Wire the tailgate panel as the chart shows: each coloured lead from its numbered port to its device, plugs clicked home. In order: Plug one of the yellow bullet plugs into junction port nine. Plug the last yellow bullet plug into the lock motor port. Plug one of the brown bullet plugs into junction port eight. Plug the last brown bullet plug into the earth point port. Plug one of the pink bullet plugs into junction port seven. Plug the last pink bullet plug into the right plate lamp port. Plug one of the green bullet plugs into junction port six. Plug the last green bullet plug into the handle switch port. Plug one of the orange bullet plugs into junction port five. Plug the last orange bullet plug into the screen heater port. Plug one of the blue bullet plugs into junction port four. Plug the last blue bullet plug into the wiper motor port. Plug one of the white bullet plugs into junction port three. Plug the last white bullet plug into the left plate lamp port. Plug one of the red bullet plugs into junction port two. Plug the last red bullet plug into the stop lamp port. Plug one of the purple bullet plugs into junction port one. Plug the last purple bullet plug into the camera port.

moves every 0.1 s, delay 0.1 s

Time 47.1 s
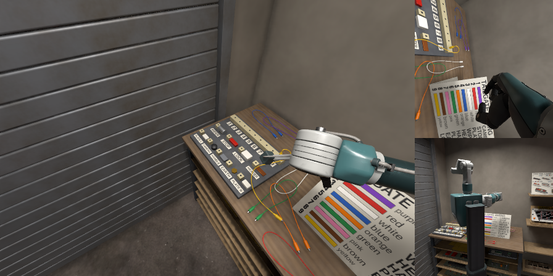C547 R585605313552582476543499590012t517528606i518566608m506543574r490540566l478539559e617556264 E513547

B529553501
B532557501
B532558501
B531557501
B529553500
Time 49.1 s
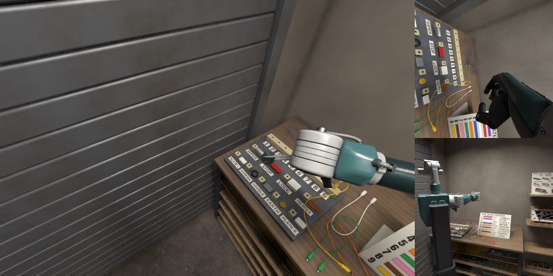C548 R586605313552582476543499590012t517528606i518566608m506543574r490540566l478539559e621556260 E513547

E438508
E405511
E385514
E384514
E404512
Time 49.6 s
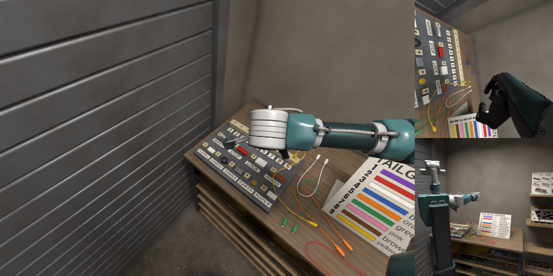C551 R543604340557582500500499600012t517528606i518566608m506543574r490540566l478539559e597555308 E487551

E438507
hold
hold
hold
hold
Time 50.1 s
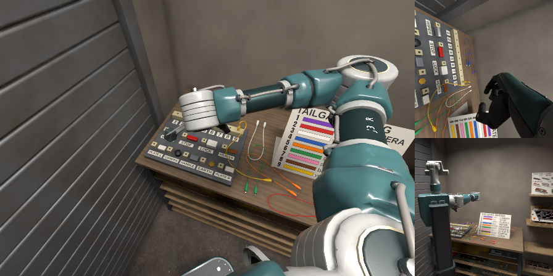C552 R519603346556582513479499598012t517528606i518566608m506543574r490540566l478539559e578555327 E475552

hold
hold
R502503498499497503500
R505508498498493507500
R509513501497488511500
R511517504496484513500
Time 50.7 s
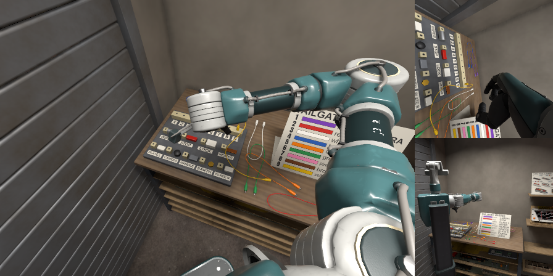C552 R521608347545588516467500595012t517528606i518566608m506543574r490540566l478539559e587556321 E475552

R514521504494480515500
R516523501492477515500
R519524495491475514500
R519524490491474513500
R519524487491473512500
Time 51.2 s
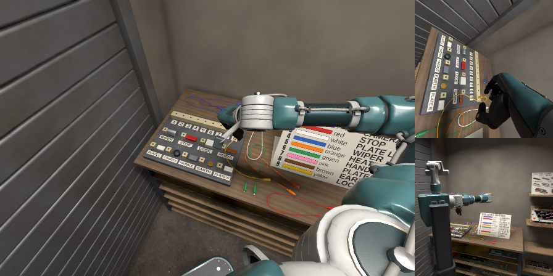C552 R528619347520597514435502576012t517528606i518566608m506543574r490540566l478539559e612556296 E475552

R518524487491473510500
R516523491492474508500
R514522494493475506500
R513521496493475504500
R513521497493474503500
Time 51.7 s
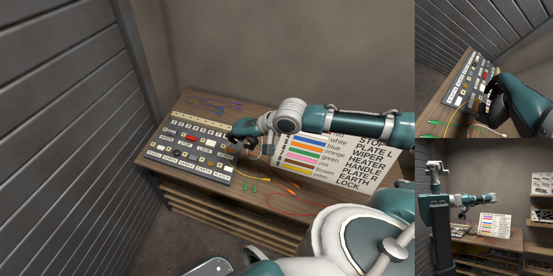C552 R536632342503600504408501539012t517528606i518566608m506543574r490540566l478539559e617554286 E475552

R513522496493473503500
R512522496494471502500
R512523496494470501500
R512523496493470500500
R512524496493471499500
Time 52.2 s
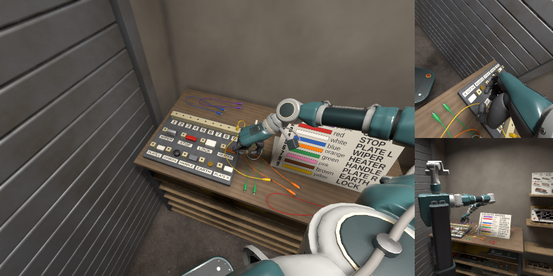C552 R543644340501600492401500489012t517528606i518566608m506543574r490540566l478539559e612557295 E475552

R512524495493471498500e479510530
R512525495494470497500
R512525496494470497500
R513527494494471496500
R513526495495471495500
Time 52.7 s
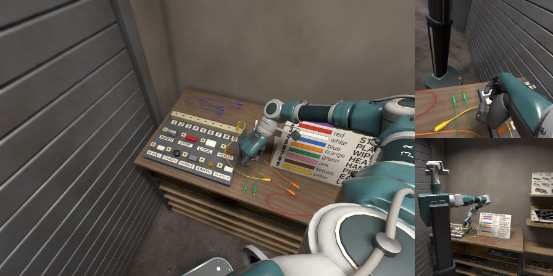C552 R550657338511598483419499441012t517528606i518566608m506543574r490540566l478539559e601564309 E475552

R512526494496471494500
R512527494496471494500e470515523
R511527494496472494500
R511524495497473494500
R510522494498476494500
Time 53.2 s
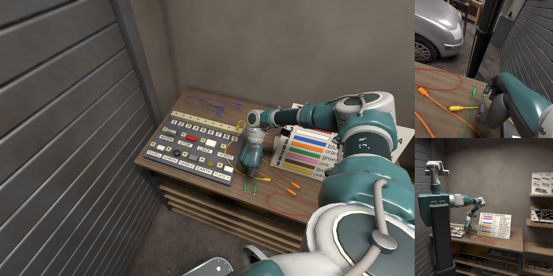C552 R557670336529595486458499409012t517528606i518566608m506543574r490540566l478539559e587571319 E475552

R508519495499479494500
R507515495500484495500
R505511496500488497500
R503507497500492498500
R501505498500495499500
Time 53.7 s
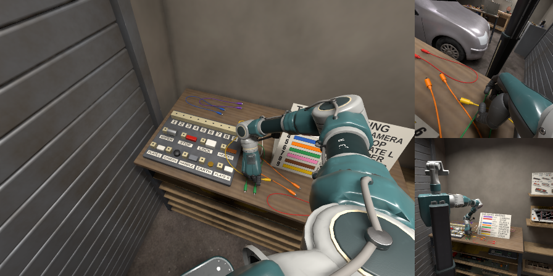C552 R561677335538592493484499401012t517528606i518566608m506543574r490540566l478539559e581576322 E475552

hold
R500500498501499500500
hold
hold
R504502500500500498500
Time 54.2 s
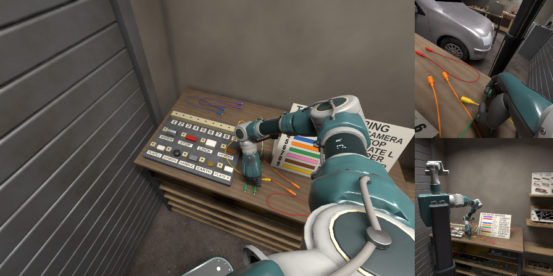C552 R561678335539592495486500401012t517528606i518566608m506543574r490540566l478539559e581576322 E475552

R508505500499499497500
R512507500499498495500
R514508501500497495500e491505503
R515510501500497494500
R514511501500498494500
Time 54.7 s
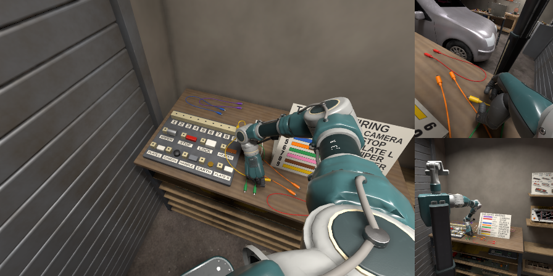C552 R568682336546589495490500401012t517528606i518566608m506543574r490540566l478539559e577579323 E475552

R510512499499499494500
R506511499500499495500
R503509498500499496500
R502506498
R501503498500500499500
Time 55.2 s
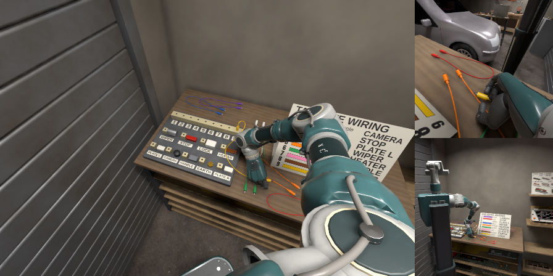C552 R572687336553585495491500400011t517528606i518566608m506543574r490540566l478539559e573584323 E475552

Rt500500501
hold
hold
hold
Rt499499502
